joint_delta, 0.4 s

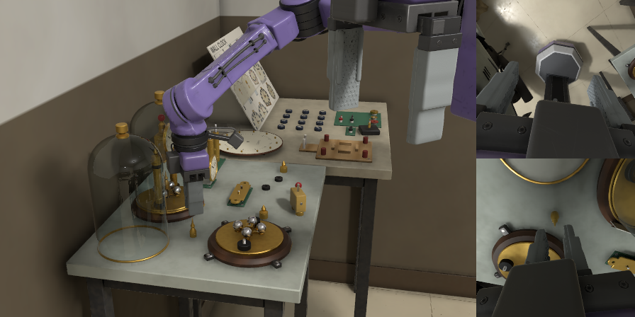R joints 86 68 70 87 -68 -78 51, 502 -427 70, 0 0 -100, -16 -99 0, 23. L joints 142 19 46 82 -9 -99 69, 531 125 414, 0 0 -100, 0 -100 0, 94. Torso joints 821. Base. Camera 836 473 551, -40 -84 -37, -90 44 -2

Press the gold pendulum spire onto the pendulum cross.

R487492496488492522489500
